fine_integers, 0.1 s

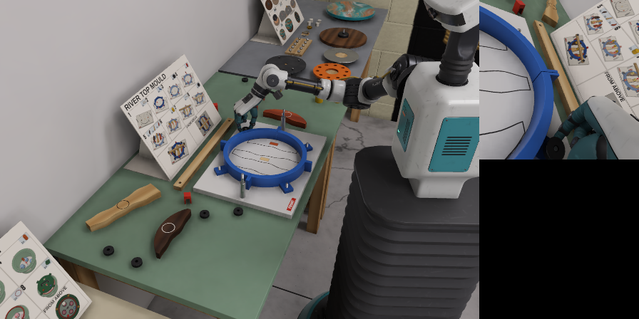R 482 -464 50, 0 0 -100, 91 42 0, 13, tips 14 27 125, 15 65 126, 6 45 70, -10 42 62, -21 41 56. Base. Camera 442 907 970, 4 -79 -61, -100 -4 -1
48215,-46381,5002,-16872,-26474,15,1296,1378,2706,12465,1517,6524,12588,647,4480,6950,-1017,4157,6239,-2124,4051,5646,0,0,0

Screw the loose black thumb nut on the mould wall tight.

48175,-46358,5019,-16881,-26466,25,1749,1503,2347,12468,1479,6939,12592,646,4475,6866,-1023,4152,6204,-2085,4056,5649,-21,12,-3
